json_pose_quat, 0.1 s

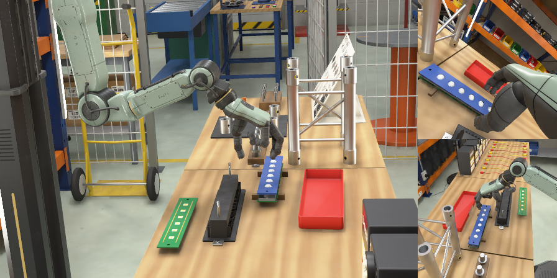R 574 -84 121, 3 1 -100, 100 -8 3, 69, tips 20 12 149, 31 100 150, 8 101 150, -13 48 79. Camera 617 -1909 736, -9 95 -30, 100 8 -6
{"arm": {"position": [0.574, -0.084, 0.121], "rotation": [0.008, 0.735, 0.678, 0.014], "gripper": 0.069, "thumb": [0.020, 0.012, 0.149], "index": [0.031, 0.100, 0.150], "middle": [0.008, 0.101, 0.150], "ring": [-0.013, 0.048, 0.079]}}

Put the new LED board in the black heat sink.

{"arm": {"position": [0.539, -0.122, 0.122], "rotation": [0.009, 0.732, 0.681, 0.009], "thumb": [0.020, 0.013, 0.149], "index": [0.031, 0.101, 0.150]}}
